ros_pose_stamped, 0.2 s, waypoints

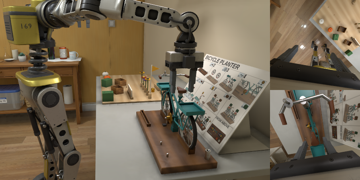R 220 -733 198, 0 0 -100, 87 -49 0, 53. L 354 197 381, 0 0 -100, 0 -100 0, 110. Base. Camera -334 -1144 404, 62 73 -30, 76 -65 1
right_pose: {position: {x: 0.2202, y: -0.7330, z: 0.1977}, orientation: {x: 0.863, y: 0.506, z: 0.000, w: 0.001}}
right_gripper: {position: 0.0525}
left_pose: {position: {x: 0.3545, y: 0.1968, z: 0.3813}, orientation: {x: -1.000, y: -0.001, z: 0.000, w: 0.000}}
left_gripper: {position: 0.1100}
base: {forward: 0.0000, left: 0.0000, turn_left: 0.000}

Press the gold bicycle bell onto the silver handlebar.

right_pose: {position: {x: 0.2204, y: -0.7331, z: 0.2234}, orientation: {x: 0.863, y: 0.506, z: 0.000, w: 0.002}}
left_pose: {position: {x: 0.3544, y: 0.1971, z: 0.3814}, orientation: {x: -1.000, y: -0.001, z: 0.000, w: 0.000}}
